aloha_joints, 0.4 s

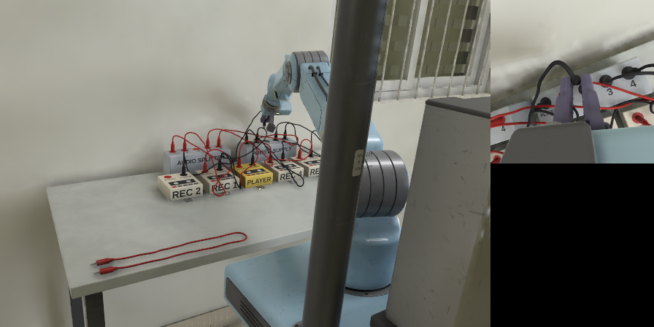R joints 20 64 -5 49 16 30 -33, 836 -285 167, 67 -15 -73, -22 -98 0, 10. Torso joints 521. Base. Camera -409 529 519, 81 -48 -33, -50 -87 5
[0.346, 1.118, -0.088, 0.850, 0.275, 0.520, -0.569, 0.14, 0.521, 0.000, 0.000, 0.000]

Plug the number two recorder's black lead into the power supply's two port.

[0.343, 1.127, -0.090, 0.840, 0.276, 0.519, -0.564, 0.01, 0.521, 0.000, 0.000, 0.000]
